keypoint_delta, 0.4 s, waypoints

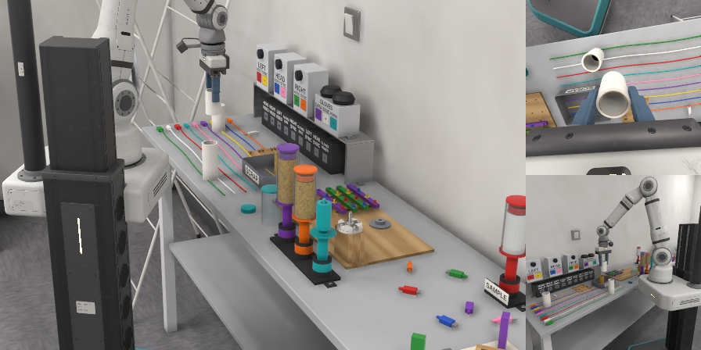R -140 687 2378, -1 100 1, -33 -1 94, 43. Base. Camera 919, 0 36 93, 100 0 0

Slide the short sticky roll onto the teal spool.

R560466365489498500513500496 B500500500
